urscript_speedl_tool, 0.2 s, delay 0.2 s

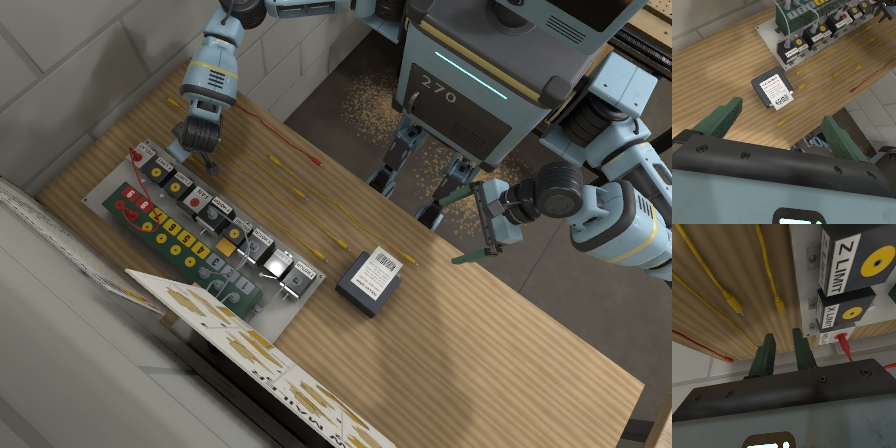R -324 1067 580, -42 84 34, -62 1 -78, 25. L 285 809 274, -58 81 -8, -12 1 99, 110. Base. Camera 1140, 7 94 33, 100 -7 0

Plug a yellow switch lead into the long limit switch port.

speedl(in_tool([0.041, 0.001, 0.066, -0.02, 0.01, -0.02]), a=5) # right
rq_move(197) # right
speedl(in_tool([0.000, 0.000, 0.000, 0.00, 0.00, 0.00]), a=5) # left
rq_move(0) # left
set_base([0.000, 0.000, 0.00])
